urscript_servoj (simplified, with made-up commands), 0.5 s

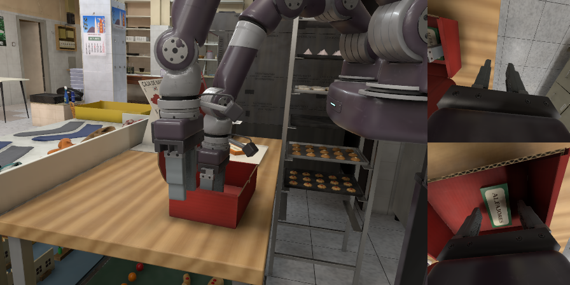R joints -40 55 28 71 0 25 44, 399 98 34, 1 0 -100, 6 100 0, 78. L joints 18 36 21 103 -4 24 -18, 403 306 135, -6 1 -100, 6 100 0, 34. Torso joints 811. Base. Camera 237 790 347, 22 -94 -25, -97 -24 4
right: servoj([-0.7041, 0.9648, 0.4940, 1.2402, -0.0085, 0.4323, 0.7761])
right: rq_move(43)
left: servoj([0.3128, 0.6284, 0.3583, 1.7964, -0.0629, 0.4155, -0.3168])
left: rq_move(162)
set_torso([0.811])
set_base([0.000, 0.000, 0.0000])

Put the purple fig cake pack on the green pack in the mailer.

right: servoj([-0.6350, 0.6888, 0.5262, 1.4562, -0.0092, 0.4657, 0.7075])
left: servoj([0.3118, 0.6289, 0.3580, 1.7957, -0.0635, 0.4162, -0.3153])
set_base([0.000, 0.000, -0.0001])
